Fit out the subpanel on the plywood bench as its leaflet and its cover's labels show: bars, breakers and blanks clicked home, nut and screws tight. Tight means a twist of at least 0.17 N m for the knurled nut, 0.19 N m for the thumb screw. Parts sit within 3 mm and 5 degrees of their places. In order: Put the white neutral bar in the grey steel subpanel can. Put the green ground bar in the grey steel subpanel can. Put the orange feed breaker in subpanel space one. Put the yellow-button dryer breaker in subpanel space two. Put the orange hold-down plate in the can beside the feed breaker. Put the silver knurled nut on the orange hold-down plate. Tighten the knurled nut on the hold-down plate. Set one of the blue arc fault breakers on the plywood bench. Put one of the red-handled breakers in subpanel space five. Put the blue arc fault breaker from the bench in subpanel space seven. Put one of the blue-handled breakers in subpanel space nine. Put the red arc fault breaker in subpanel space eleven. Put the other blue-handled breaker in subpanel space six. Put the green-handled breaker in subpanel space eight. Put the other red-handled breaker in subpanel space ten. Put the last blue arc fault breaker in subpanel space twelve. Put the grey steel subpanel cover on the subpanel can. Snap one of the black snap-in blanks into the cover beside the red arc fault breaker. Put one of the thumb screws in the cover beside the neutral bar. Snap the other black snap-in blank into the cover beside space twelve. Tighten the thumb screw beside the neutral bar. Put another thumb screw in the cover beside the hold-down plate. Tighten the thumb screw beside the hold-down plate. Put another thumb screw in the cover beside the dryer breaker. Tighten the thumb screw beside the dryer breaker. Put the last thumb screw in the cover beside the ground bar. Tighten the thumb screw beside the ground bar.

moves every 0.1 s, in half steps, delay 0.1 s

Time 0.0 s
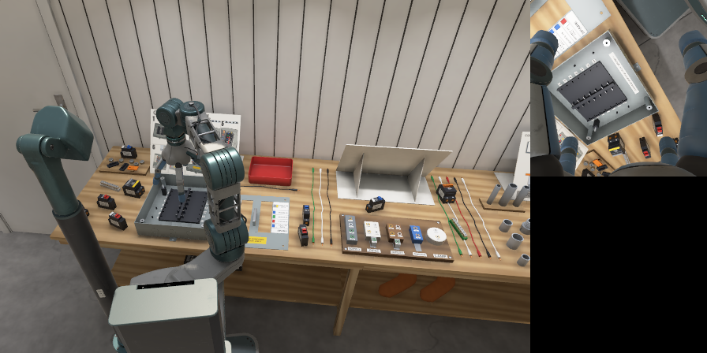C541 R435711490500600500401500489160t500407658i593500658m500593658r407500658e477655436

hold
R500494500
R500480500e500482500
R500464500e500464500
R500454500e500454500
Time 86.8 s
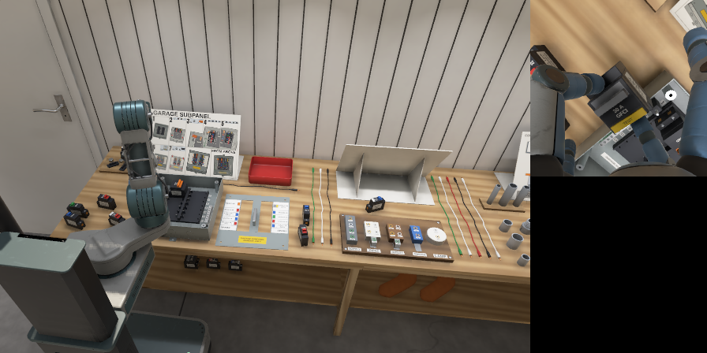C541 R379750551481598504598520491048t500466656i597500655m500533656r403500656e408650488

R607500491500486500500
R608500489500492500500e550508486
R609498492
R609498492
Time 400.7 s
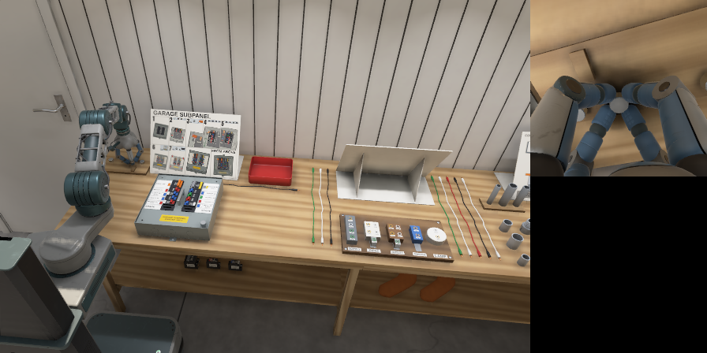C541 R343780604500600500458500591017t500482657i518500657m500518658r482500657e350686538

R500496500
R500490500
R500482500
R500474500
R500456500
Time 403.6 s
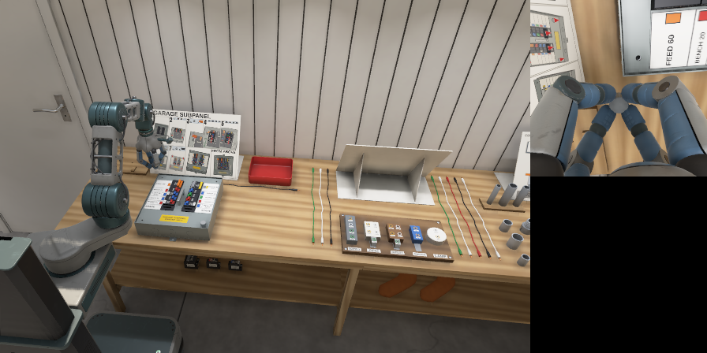C541 R385757566500600500426500432016t500483657i518500657m500518657r482500657e381659503

R537516466500448500500e527502476
R526530477500466500500
R512522489m501484491
R502508497500496500500
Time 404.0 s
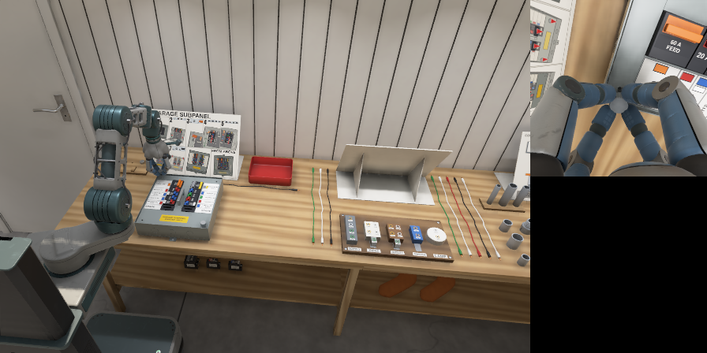C541 R391761561500600500447500415016t500483657i518500657m500518657r482500657e385659499

Rt500508497i487500493m501486493r510500495
Rt500506498i489500495m501488495r507500497
R500500500m501488495
R500506500m501488494
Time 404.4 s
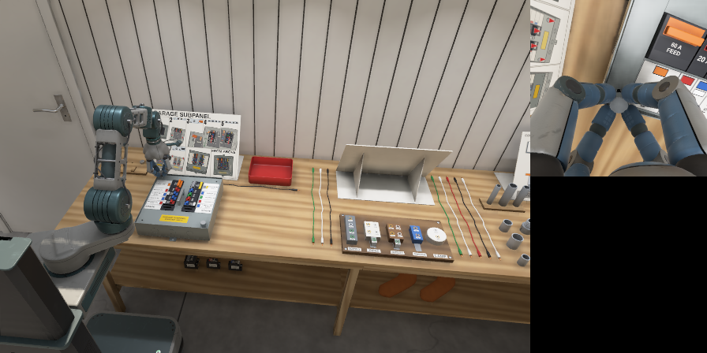C541 R391762561500600500448500415017t500482657i518500657m500518658r482500657e385659499

R500514500m501488494
R500514500
R500512500500498500500
R500510500m501488494
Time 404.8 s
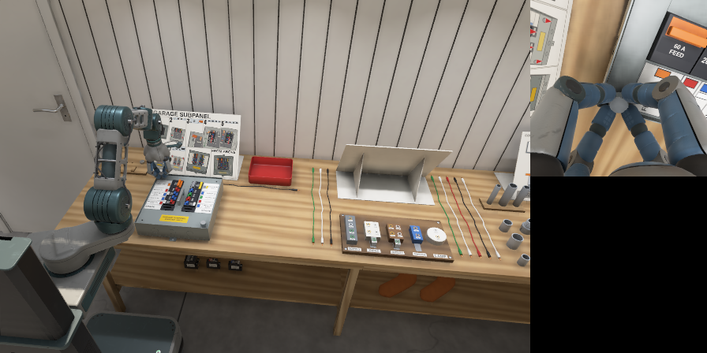C541 R391764561500600500448500415017t500482657i518500657m500518657r482500657e385660501

R500508500m501488494
Rm501488494
Rt500507497i488500494m501487494r508500496
Ri487500494m501486493r509500496
Rm501486493
Rt500505498i490500496m501490495r507500497
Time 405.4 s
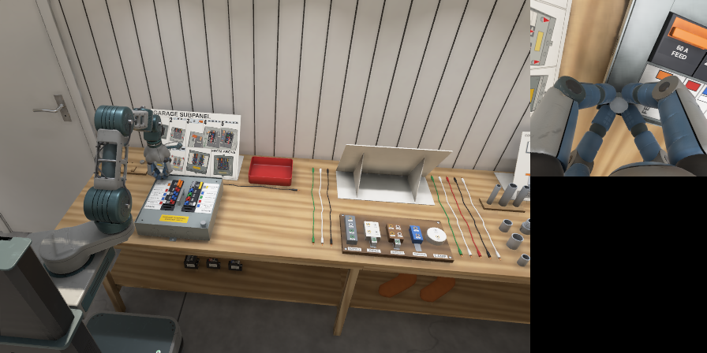C541 R391765561500600500448500414017t500482657i518500657m500518657r482500657e385661501

Rt500502499i497500498m500496498r502500499
Rt500499500i501500500m500501500r499500500
R500500500t500497500i503500500m500503500r497500500
R500496500t500496500i503500500m500503500r497500500
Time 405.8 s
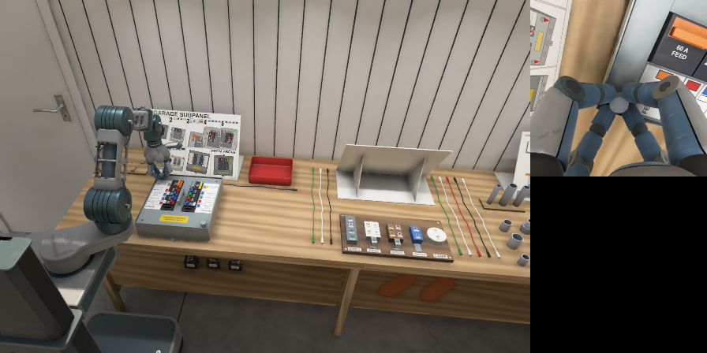C541 R391765561500600500448500414019t500482657i520500658m500520658r481500657e385661501

R500486500r497500500
R500478500t500497500
R500484500
R500494500
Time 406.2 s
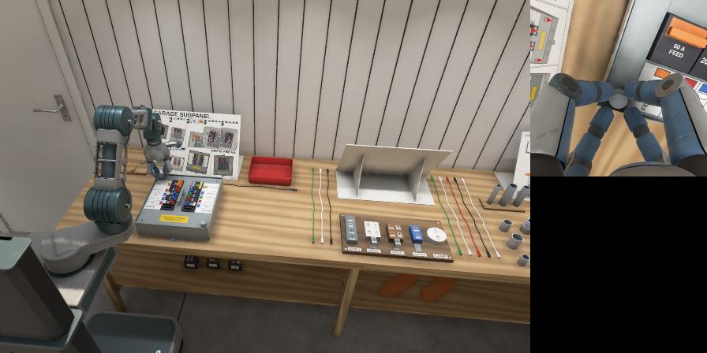C541 R391762561500600500448500414025t500478657i522500658m500522658r478500657e385659500

hold
Rt500504501i495500500m500494500r504500501
hold
Rt500505500i495500500r505500500
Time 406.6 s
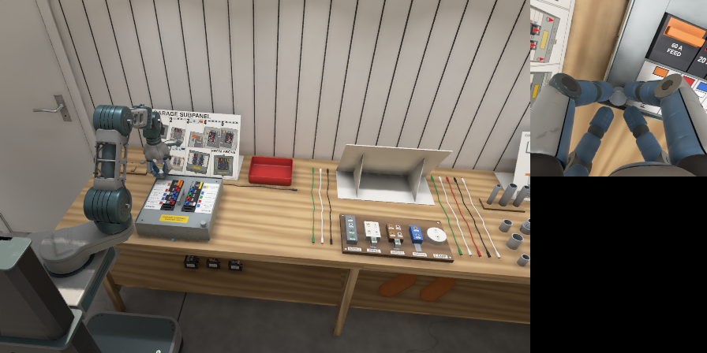C541 R391762561500600500448500414019t500480658i519500658m500519658r480500658e385659500

Rt500504499i495500498m500494498r505500498
Rt500510495i486500493m500486493r514500493
Rt500501500i499500500m500500499r501500500
Ri503500502m500504502
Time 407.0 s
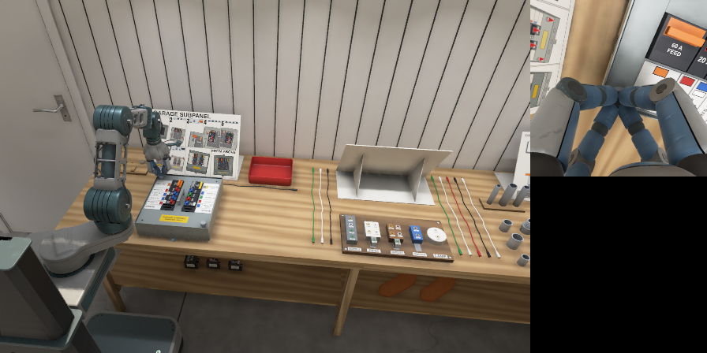C541 R391762561500600500448500414005t500487655i512500655m500511655r488500655e385659500

hold
R500502500
R500510500
R500516500502508501500
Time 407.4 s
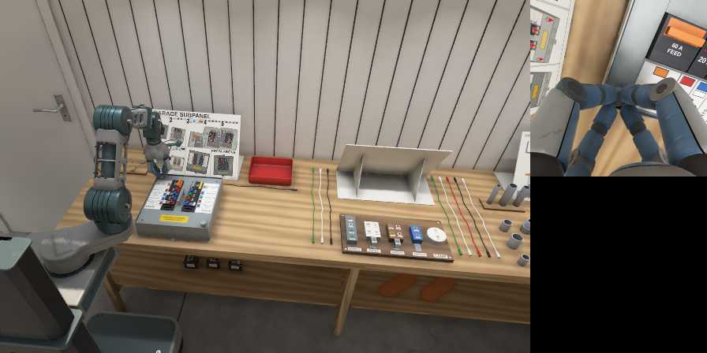C541 R391763561500600500448500414013t500484657i516500657m500516658r484500657e385660500

R500510500502544501500
R500508500500584500500
R500508500498604499500
R500508500500608500500
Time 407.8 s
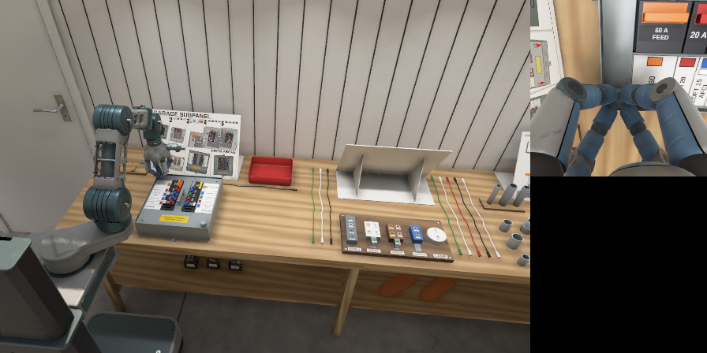C541 R391763561500600501413500450013t500484657i516500657m500516658r484500657e385659500

R500508500500608500500
R500508500499608502500i501500500r499500501
R500508500499608502500
R500508500497608500500e498502506
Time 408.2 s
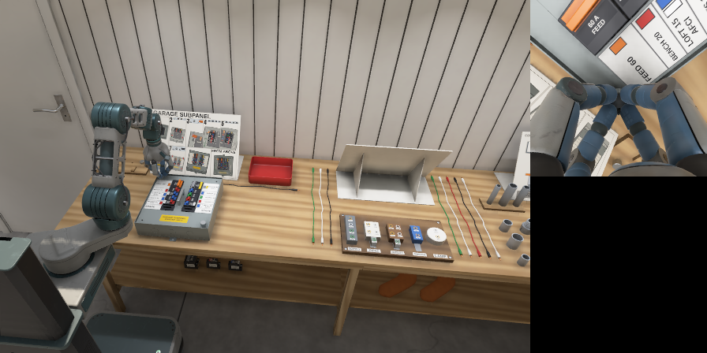C541 R391763561500600501404500527013t500484657i516500657m500516658r484500657e384658501

R500508500497608500500t500499501e498504506
R500508500500608500500
R500508500500608500500
R500508500499608502500m500500499
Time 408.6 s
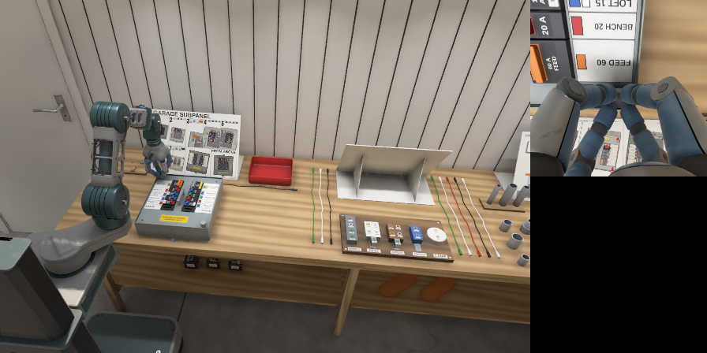C541 R391763561500600501451500587013t500484658i517500657m500516658r484500657e382657502

R501508498499608502500
R501508498498608499500t500499500i500500501
R500508500498608499500
R500508500500608500500m500499500r499500501
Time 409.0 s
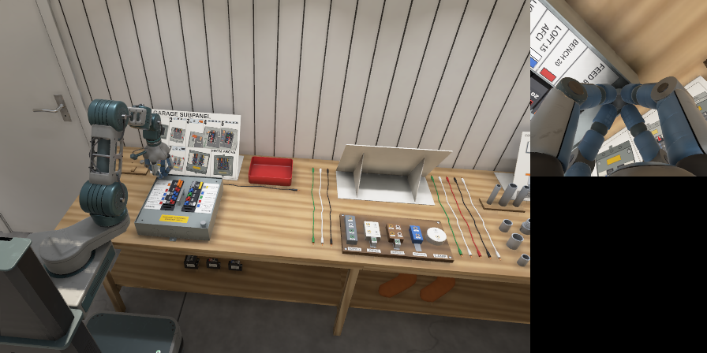C541 R391763561501600500528500596015t500483658i517500658m500517657r483500658e381656503

R500506500500608500500i499500500
R500506500499608502500t500501500
R500506500500608500500e499500504
R501506498500608500500i498500499
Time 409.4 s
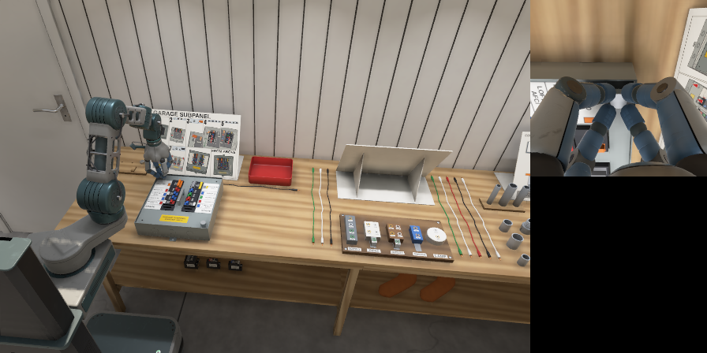C541 R391764561500600500588500548015t500482658i518500658m500517657r482500659e379656504

R501506498500608500500t500502499i497500499m500499501r502500499
R500506500500608500500
R500504500500608500500m500498501
R500506500500608500500t500502499i496500498m500498500r503500498
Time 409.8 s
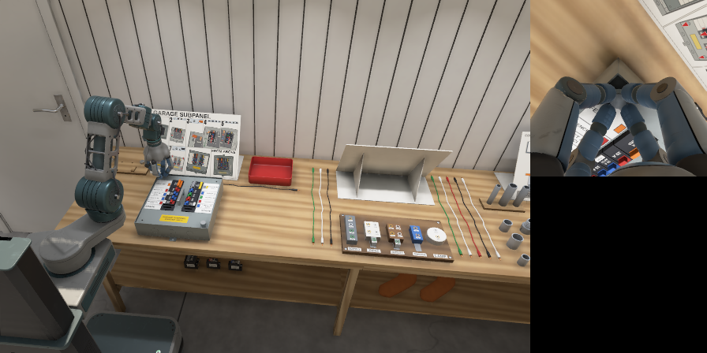C541 R391764561500600500596500471015t500483658i518500658m500517658r482500659e378655505

R500506500500608500500t500503499
R500506500500608500500r504500498
R500506500500608500500
R500504500500602500500t500503499i496500498m500497499
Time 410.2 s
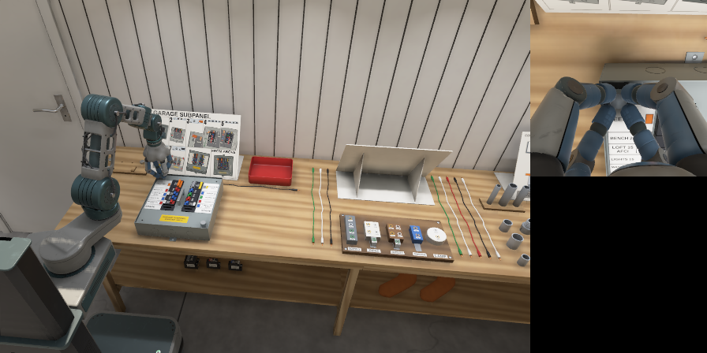C541 R391764561500600500547500412015t500483658i517500658m500517658r482500658e375654507

R500504500500564500500r505500498
R500506500500524500500t500504498i495500498m500497498
hold
Rr505500498
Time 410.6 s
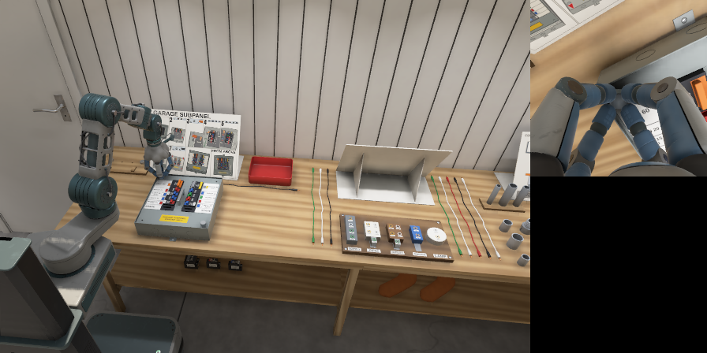C541 R391764561500600500520500402015t500483657i517500658m500517658r482500658e374654507

R500504500t500501499i498500498m500499499r503500498
R500496500
R500490500500494500500t500503499i496500498m500497499r505500498
R500490500500454500500t500502499m500496498r504500498e512498492
R501494498500412500500t500504498i493500497m500492496r507500497
